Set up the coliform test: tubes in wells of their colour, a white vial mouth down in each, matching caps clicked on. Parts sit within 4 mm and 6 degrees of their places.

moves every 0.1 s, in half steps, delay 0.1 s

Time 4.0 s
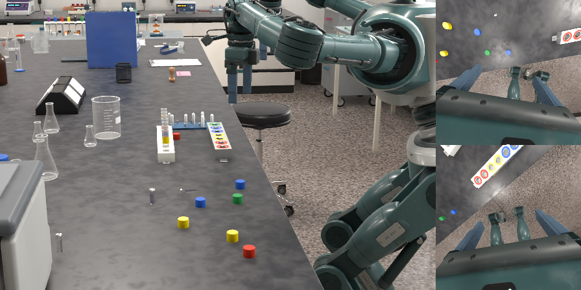C517 R536580741500600500533500595110e581538800 L512593656499600500532500595110e540550587

hold
B502499505
B507496516
B514492532
B521489548
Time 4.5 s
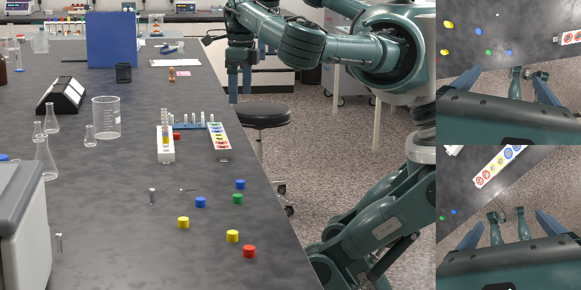C517 R530580738499600500527500596110e574538800 L512593652499600500526500597110e543550586

B526487560
B529486567
B531485571
B531485570
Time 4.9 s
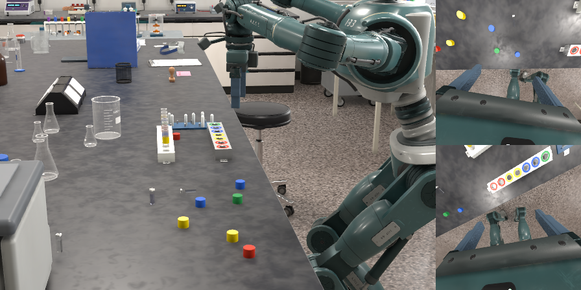C517 R512580728500600500507500600110e544538797 L511593639499600500506500600110e554550581

B529485566
B524487557
B519490544
B512494529
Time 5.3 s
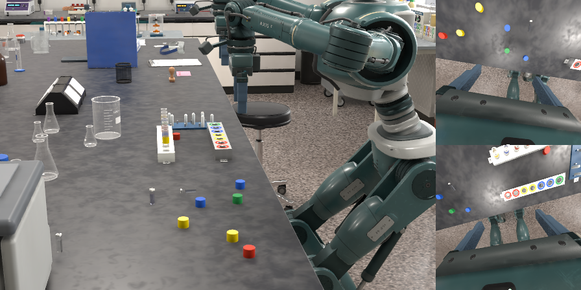C517 R500580717500600500492500600110e518538790 L512593630499600500491500600110e565550579

B505498514
hold
hold
hold
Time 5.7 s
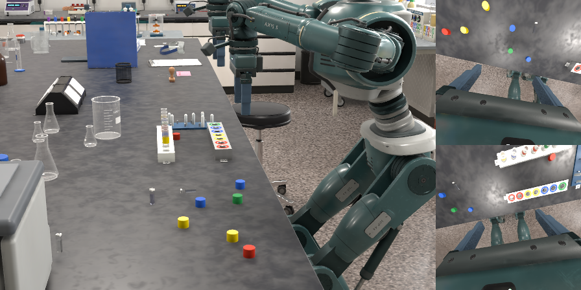C517 R499580716500600500490500600110e515538788 L513593629499600500489500599110e567550578

hold
hold
R475514500500500500460 L503494474
R450532500500500500460 L507488445
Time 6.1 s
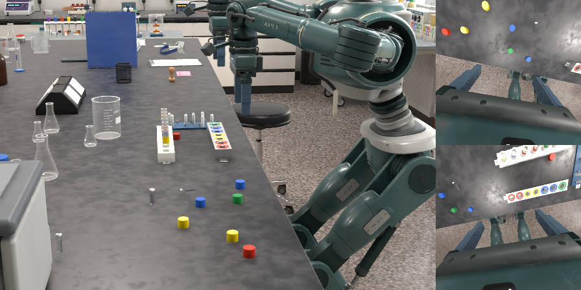C517 R496582716500600500490500600101e515539788 L513592625499600499489501599110e568550577

R433552498500500500460 L509492419
R426564499500500500460 L512498406
R423574500500500500460 L513502400500502500500
R425576501500500500460 L512502397
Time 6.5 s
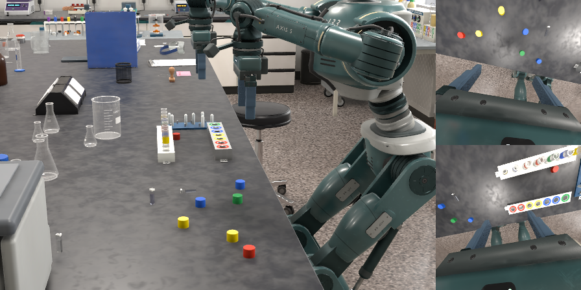C517 R482594716500600500490500600069e511547784 L515592608499600500490500599110e580554573

R427578502502500501461 L512504397
R428580500 L513506400500500500500
R433584498499500502500 L510506413
R439582499 L507504431
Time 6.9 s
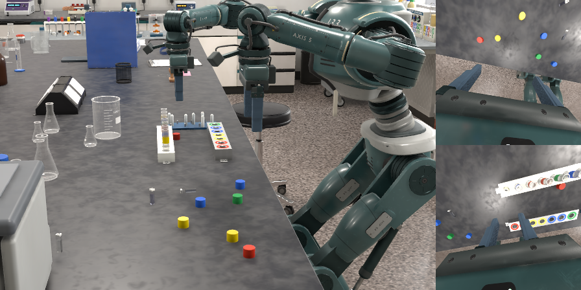C517 R467611716500600500491500600033e509556778 L518593587500600500490500600110e589557572

R453578500 L505502462
R469566499 L503502486
R485540499
hold
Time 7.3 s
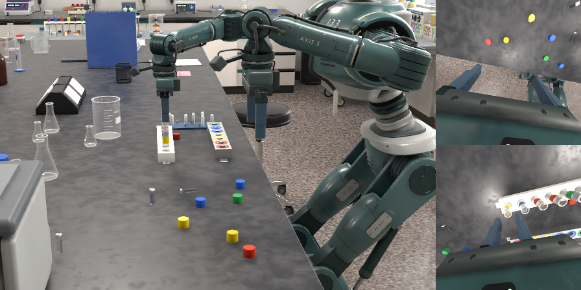C517 R460624716500600500490500600030e508563773 L519593582500600500490500600110e591558571

hold
hold
hold
R502516501
R503536499
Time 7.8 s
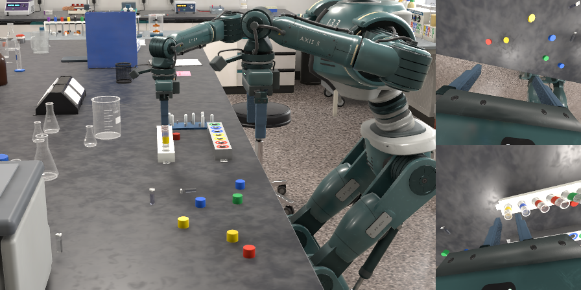C517 R460625716500600500490500600030e508563773 L519593582500600500490500600110e591558571

R503552499
R501550498
R500532500
hold
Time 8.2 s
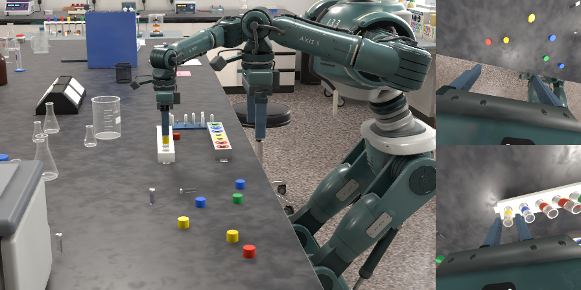C517 R460635715500600500491500600030e508568772 L519593582500600500490500600110e591558571

hold
hold
R500500500500500500480
hold
hold
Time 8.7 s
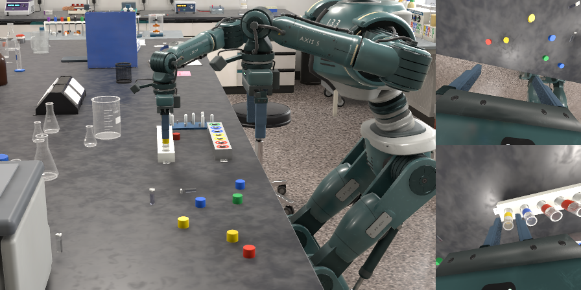C517 R460635715500600500490500600023e508568772 L519593582500600500490500600110e591558571

hold
hold
hold
R500482500
R500448500
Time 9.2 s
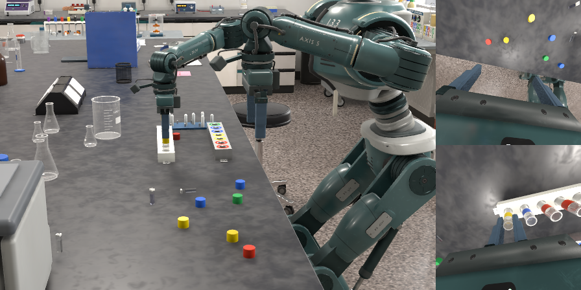C517 R460634715500600500490500600019e508568772 L519593582500600500490500600110e591558571

R507420504e499454515
R520414513e505446530
R546428529e510456553
R574454549
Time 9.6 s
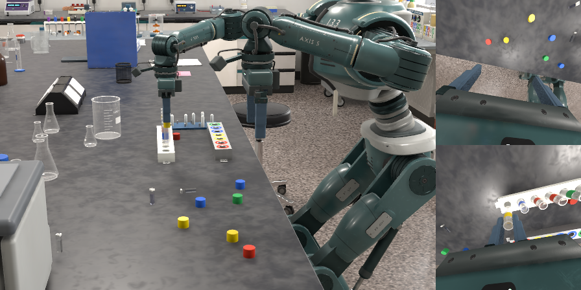C517 R465617718499600500490500600019e509558779 L519593582500600500490500600110e591558571

R592478561
R598492564
R598504562
R600514563
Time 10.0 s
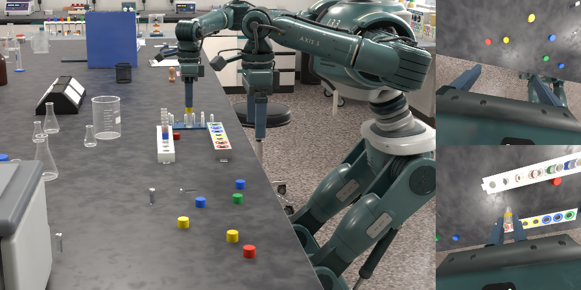C517 R485615731499600500490500600019e516556799 L519593582500600500490500600110e591558571

R589530554
R569546544
R545542526
R520522513
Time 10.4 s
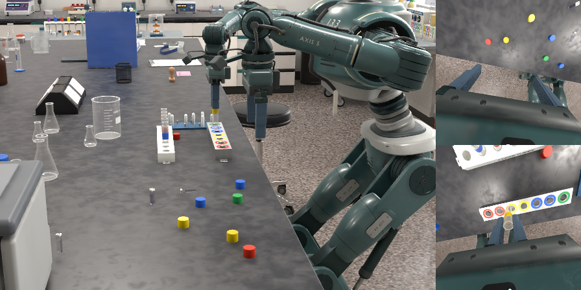C517 R500622741500600500491500600019e524560811 L519593582500600500490500600110e591558571

hold
hold
hold
R496514498
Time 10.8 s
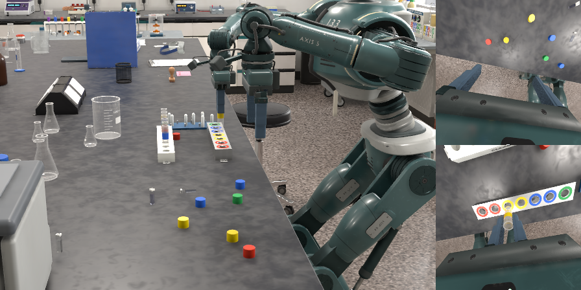C517 R500623741500600500491500600019e524560812 L519593582500600500490500600110e591558571

R496530498
R498542499
R500546500e496510495
R500540500e497508496
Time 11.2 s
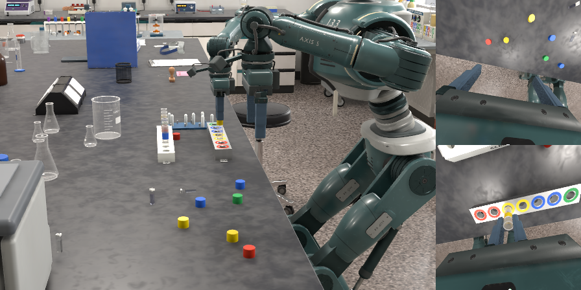C517 R500632741500600500490500600019e523563811 L519593582500600500490500600110e591558571

R500530500e497512494
R502518501
hold
R500500500
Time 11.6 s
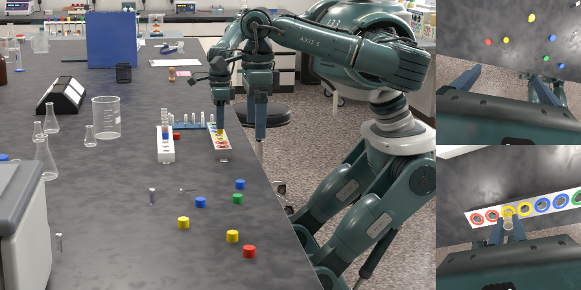C517 R500635741500600500490500600019e523564810 L519593582500600500490500600110e591558571

hold
R500500500500500500512
hold
hold
hold
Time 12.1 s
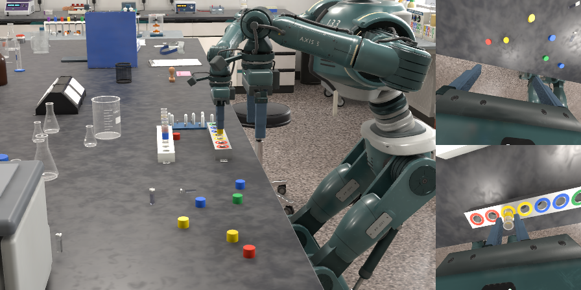C517 R500635741500600500490500600031e523564810 L519593582500600500490500600110e591558571

R500496500
R498480499
R493460501
R463446505
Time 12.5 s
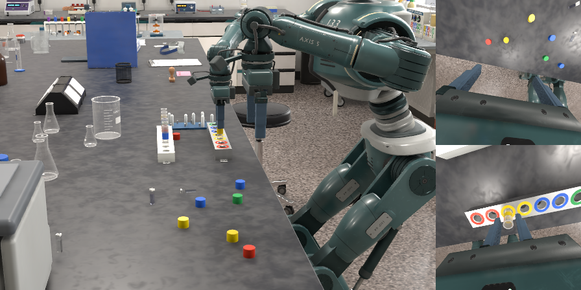C517 R500632741500600500490500600031e523563811 L519593582500600500490500600110e591558571

R429442510
R404460514
R391484517
R384506517
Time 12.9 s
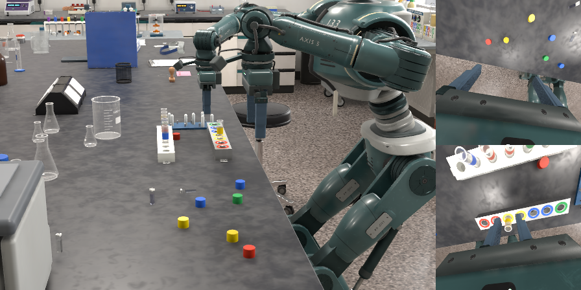C517 R484622743500600500490500600031e521560807 L519593582500600500490500600110e591558571

R387518517
R398532516
R416544512
R451552508502500501500e481522463
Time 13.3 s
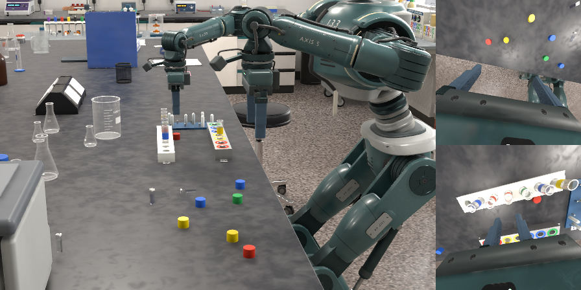C517 R459628747501600499491501600031e515564796 L519593582500600500490500600110e591558571

R483550502e493516483
R500532500
R500512500 L500500500
hold
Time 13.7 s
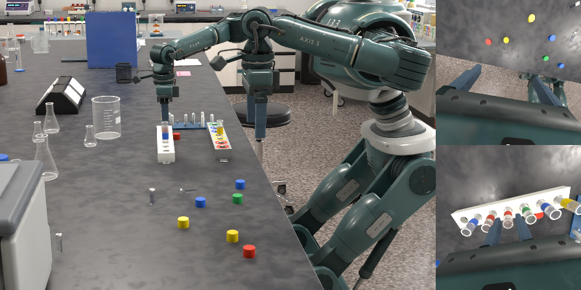C517 R457635747500600500490500600031e514566794 L519593582500600500490500600110e591558571

hold
R500500500500500500480
hold
hold
hold
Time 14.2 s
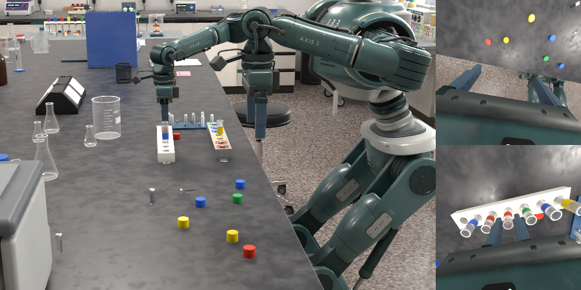C517 R457635747500600500491500600019e514566794 L519593582500600500490500600110e591558571

hold
hold
R500496500
R500466500
R503432499
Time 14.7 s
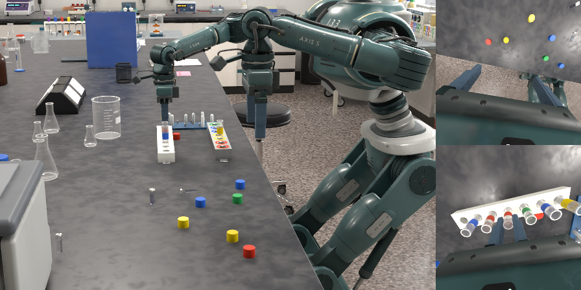C517 R457632747500600500491500600019e514565794 L519593582500600500490500600110e591558571

R514414494
R534420487
R565442476
R592468463
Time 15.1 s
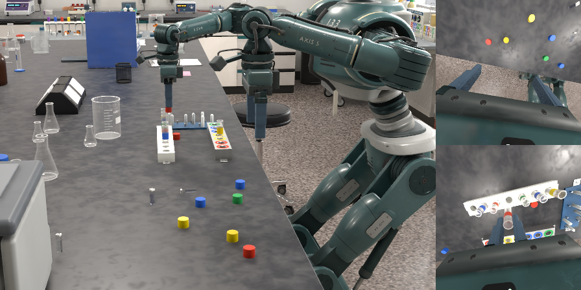C517 R465616744500600500490500600019e516558799 L519593582500600500490500600110e591558571

R606490459
R609500457e512494520
R611512457e509494514
R606524459
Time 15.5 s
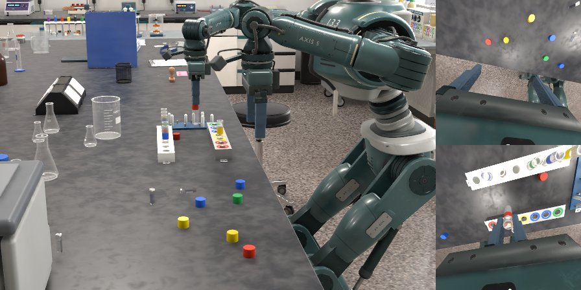C517 R487616736499600501490499600019e519556803 L519593582500600500490500600110e591558571

R586540467
R562548474498500499500
R534534487
R512512495
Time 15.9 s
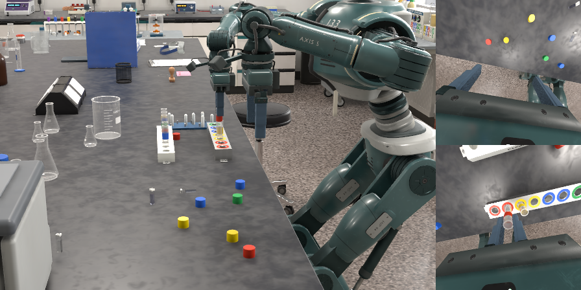C517 R501624730500600500491500600019e518559803 L519593582500600500490500600110e591558571

hold
hold
R500510500
R502520501
R502534501
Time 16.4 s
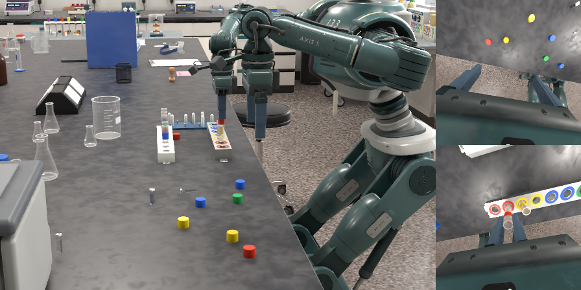C517 R501626730500600500491500600019e518560802 L519593582500600500490500600110e591558571

R500542500
R500540500
R500530500
R500518500
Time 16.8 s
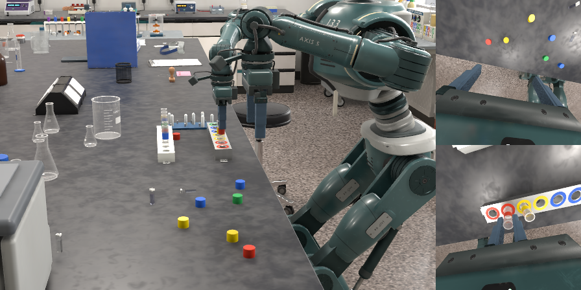C517 R501634730500600500491500600019e518564802 L519593582500600500490500600110e591558571

hold
hold
hold
R500500500500500500512
hold
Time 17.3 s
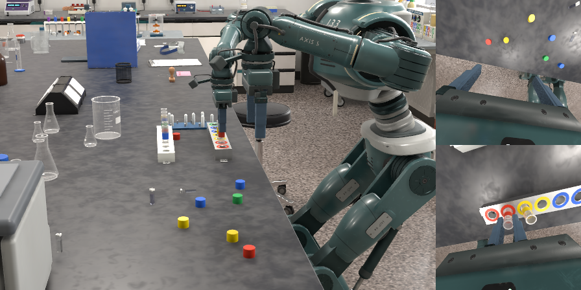C517 R501635730500600500491500600023e518565802 L519593582500600500490500600110e591558571

hold
hold
R500488500
R500468500
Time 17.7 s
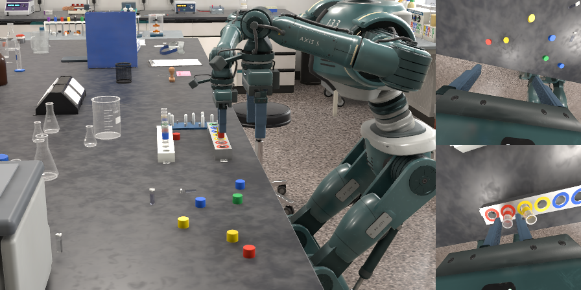C517 R501634730500600500491500600031e518565802 L519593582500600500490500600110e591558571

R478452504
R443442508
R412452512
R395474514e486484475
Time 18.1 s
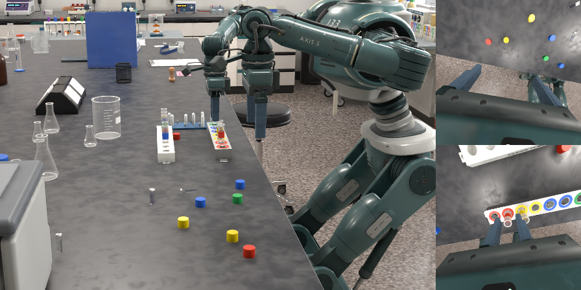C517 R491623732500600500491500600031e517560801 L519593582500600500490500600110e591558571

R387498517
R384510517
R392526515
R402538513
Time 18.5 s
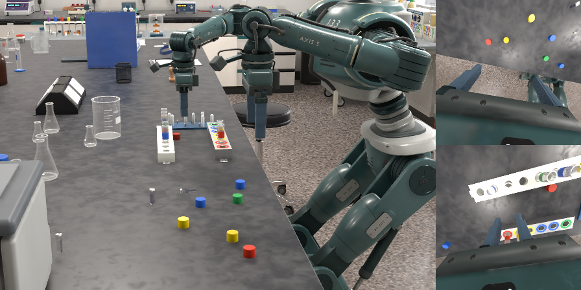C517 R467624735501600500491500600031e513561793 L519593582500600500490500600110e591558571

R431548511
R468552505
R493544501
hold
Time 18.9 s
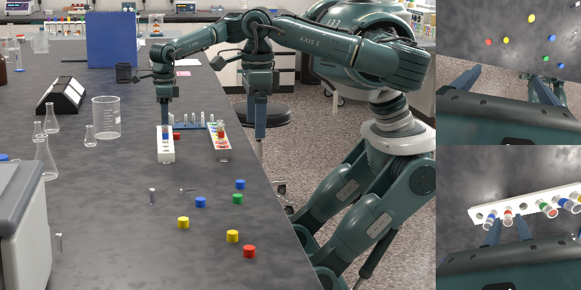C517 R458635737500600500491500600031e511567788 L519593582500600500490500600110e591558571

hold
R500500500
hold
R500502500500500500480
hold
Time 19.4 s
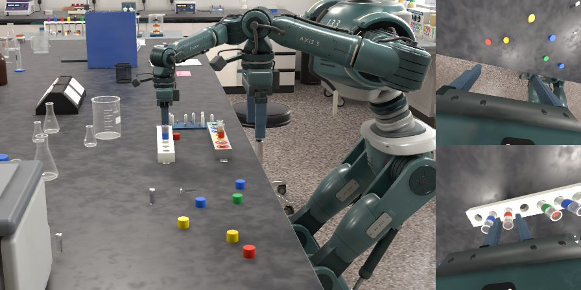C517 R458635736500600500491500600029e511567788 L519593582500600500490500600110e591558571

R500500500
hold
hold
hold
R500482500
